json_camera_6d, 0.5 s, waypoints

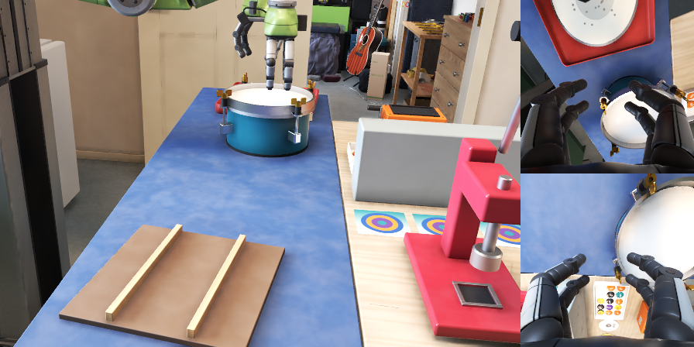R 39 -203 1136, -3 92 40, 1 -40 92, 58, tips 18 -38 147, 18 37 147, -18 37 147, -18 -36 147. L -5 -318 1397, -4 91 40, 90 21 -39, 59, tips 18 38 147, 18 -37 146, -18 -37 146, -18 36 146. Base. Camera 459, 4 -92 -40
{"right": {"position": [0.039, -0.203, 1.136], "rotation": [-0.999, -0.033, -0.006, 0.008, -0.401, 0.916], "gripper": 0.058, "thumb": [0.018, -0.038, 0.147], "index": [0.018, 0.037, 0.147], "middle": [-0.018, 0.037, 0.147], "ring": [-0.018, -0.036, 0.147]}, "left": {"position": [-0.005, -0.318, 1.397], "rotation": [0.441, -0.345, 0.829, 0.897, 0.212, -0.388], "gripper": 0.059, "thumb": [0.018, 0.038, 0.147], "index": [0.018, -0.037, 0.146], "middle": [-0.018, -0.037, 0.146], "ring": [-0.018, 0.036, 0.146]}, "base": [0.000, 0.000, 0.000]}

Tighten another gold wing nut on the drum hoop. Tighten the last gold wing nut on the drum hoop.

{"right": {"position": [-0.014, -0.188, 1.078], "rotation": [-0.793, 0.213, -0.571, -0.608, -0.340, 0.718], "gripper": 0.060, "thumb": [0.018, -0.038, 0.147], "index": [0.018, 0.038, 0.147], "middle": [-0.018, 0.038, 0.147], "ring": [-0.018, -0.038, 0.147]}, "left": {"position": [0.026, -0.347, 1.450], "rotation": [-0.200, -0.401, 0.894, 0.979, -0.043, 0.200], "gripper": 0.060, "thumb": [0.018, 0.038, 0.147], "index": [0.018, -0.038, 0.146], "middle": [-0.018, -0.038, 0.146], "ring": [-0.018, 0.038, 0.147]}, "base": [0.000, 0.000, 0.000]}
